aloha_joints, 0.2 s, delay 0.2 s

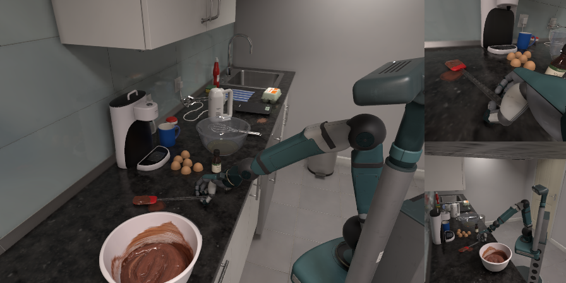R joints -41 6 123 1 52, 445 388 -4, -3 60 -80, 100 5 -1, 12, tips 17 26 105, 18 63 105, 6 43 71. Torso joints 441. Camera -326 700 675, 80 -38 -47, -43 -90 1
[-0.724, 0.104, 2.146, 0.017, 0.904, 0.12, 0.017, 0.026, 0.105, 0.018, 0.063, 0.105, 0.006, 0.043, 0.071, 0.441]

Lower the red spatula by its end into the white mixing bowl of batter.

[-0.668, 0.165, 2.024, 0.147, 0.766, 0.09, 0.017, 0.028, 0.106, 0.018, 0.061, 0.106, 0.006, 0.044, 0.066, 0.441]
